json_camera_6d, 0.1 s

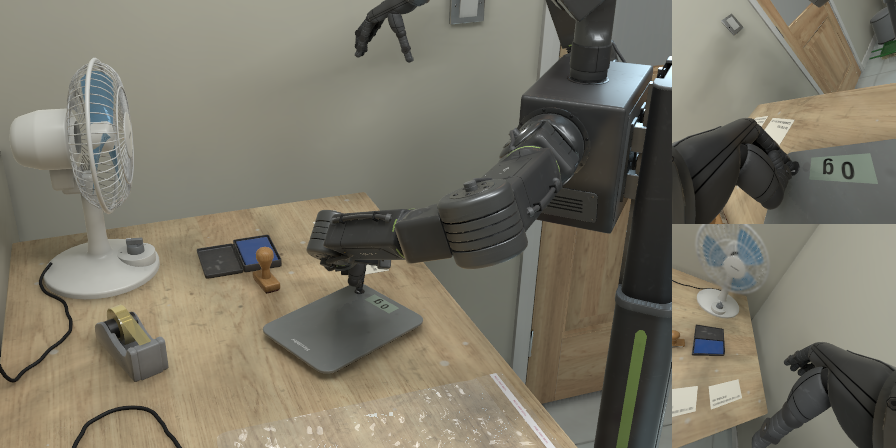R 87 -309 1499, 2 89 45, -88 -19 43, 81, tips 13 -10 103, 18 89 104, 3 90 105, -11 90 102, -24 88 86. L 38 107 1421, 5 81 59, -21 58 -78, 0, tips 18 -37 68, 14 -40 105, 5 -37 63, -9 -34 56, -19 -33 50. Camera 760, -2 -89 -45
{"right": {"position": [0.087, -0.309, 1.499], "rotation": [-0.469, 0.404, -0.785, -0.883, -0.192, 0.428], "gripper": 0.081, "thumb": [0.013, -0.010, 0.103], "index": [0.018, 0.089, 0.104], "middle": [0.003, 0.090, 0.105], "ring": [-0.011, 0.090, 0.102], "little": [-0.024, 0.088, 0.086]}, "left": {"position": [0.038, 0.107, 1.421], "rotation": [0.975, 0.083, -0.205, -0.214, 0.584, -0.783], "gripper": 0.000, "thumb": [0.018, -0.037, 0.068], "index": [0.014, -0.040, 0.105], "middle": [0.005, -0.037, 0.063], "ring": [-0.009, -0.034, 0.056], "little": [-0.019, -0.033, 0.050]}}

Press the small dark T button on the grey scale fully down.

{"right": {"position": [0.087, -0.309, 1.499], "rotation": [-0.469, 0.404, -0.785, -0.883, -0.191, 0.429], "gripper": 0.081, "thumb": [0.013, -0.010, 0.103], "index": [0.018, 0.089, 0.104], "middle": [0.003, 0.090, 0.105], "ring": [-0.011, 0.090, 0.102], "little": [-0.024, 0.088, 0.086]}, "left": {"position": [0.038, 0.093, 1.413], "rotation": [0.975, 0.083, -0.205, -0.214, 0.584, -0.783], "gripper": 0.000, "thumb": [0.018, -0.037, 0.068], "index": [0.014, -0.042, 0.105], "middle": [0.005, -0.037, 0.063], "ring": [-0.009, -0.034, 0.056], "little": [-0.019, -0.033, 0.051]}}
